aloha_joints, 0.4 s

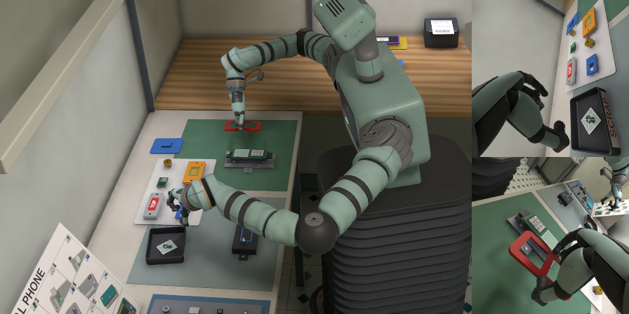R joints 16 76 -4 120 129 -86 -22, 386 -291 895, 0 0 -100, 19 98 0, 27, tips 13 13 91, 13 67 91, 5 37 53. L joints 72 65 -57 98 97 -44 -12, 608 153 943, 37 -7 -93, -39 89 -22, 31, tips 13 -10 91, 13 -69 91, 5 -37 62. Torso joints 200. Base. Camera 499 1518 2096, -4 -81 -59, -99 11 -9
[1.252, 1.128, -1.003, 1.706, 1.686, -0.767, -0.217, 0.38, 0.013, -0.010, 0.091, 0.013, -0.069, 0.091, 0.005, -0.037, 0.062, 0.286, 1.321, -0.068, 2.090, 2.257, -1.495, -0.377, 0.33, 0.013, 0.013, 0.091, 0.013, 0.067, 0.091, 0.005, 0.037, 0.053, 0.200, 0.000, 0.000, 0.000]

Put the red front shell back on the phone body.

[1.253, 1.128, -1.003, 1.706, 1.684, -0.767, -0.216, 0.39, 0.013, -0.009, 0.091, 0.013, -0.069, 0.091, 0.005, -0.037, 0.063, 0.475, 1.241, -0.266, 2.220, 2.066, -1.433, -0.077, 0.15, 0.014, 0.018, 0.089, 0.014, 0.060, 0.090, 0.005, 0.037, 0.053, 0.200, 0.000, 0.000, 0.000]
